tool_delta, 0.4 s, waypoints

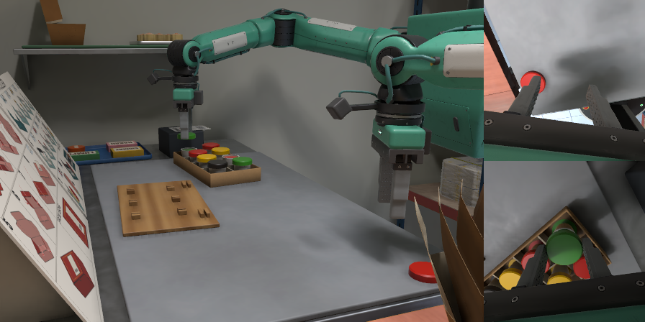R -149 233 1291, 0 100 1, 7 -1 100, 48. L 223 231 694, -1 100 0, 4 0 100, 63. Base. Camera 332, 0 23 97, 100 0 0

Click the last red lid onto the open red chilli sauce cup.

R500500501500500500490 L457442528501499500500 B500500500
